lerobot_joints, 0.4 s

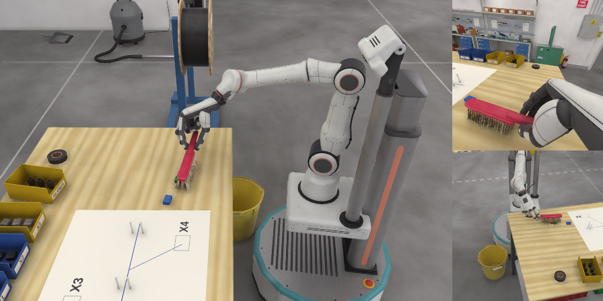R joints 8 -12 118 34 49 -40, 571 95 866, 5 49 -87, 100 2 7, 16, tips 20 46 177, 34 83 179, 8 83 177, -14 61 79, -31 59 72. Torso joints 208. Camera 254 1300 1774, 12 -79 -60, -99 -15 0
{"j1.pos": 8.3, "j2.pos": -12.0, "j3.pos": 118.5, "j4.pos": 33.9, "j5.pos": 49.5, "j6.pos": -40.3, "grip.pos": 12, "thumb_x.pos": 20.3, "thumb_y.pos": 45.5, "thumb_z.pos": 176.6, "index_x.pos": 33.5, "index_y.pos": 83.2, "index_z.pos": 178.9, "middle_x.pos": 8.5, "middle_y.pos": 83.3, "middle_z.pos": 177.4, "ring_x.pos": -14.0, "ring_y.pos": 60.7, "ring_z.pos": 79.2, "little_x.pos": -31.0, "little_y.pos": 59.2, "little_z.pos": 72.3, "t1.pos": 208.2}

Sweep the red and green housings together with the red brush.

{"j1.pos": 0.5, "j2.pos": -7.7, "j3.pos": 114.8, "j4.pos": 20.1, "j5.pos": 30.4, "j6.pos": -3.8, "grip.pos": 1, "thumb_x.pos": 24.8, "thumb_y.pos": 73.3, "thumb_z.pos": 167.5, "index_x.pos": 30.8, "index_y.pos": 67.9, "index_z.pos": 173.4, "middle_x.pos": 7.9, "middle_y.pos": 73.0, "middle_z.pos": 173.1, "ring_x.pos": -14.3, "ring_y.pos": 60.5, "ring_z.pos": 79.3, "little_x.pos": -30.4, "little_y.pos": 59.2, "little_z.pos": 72.4, "t1.pos": 208.2}
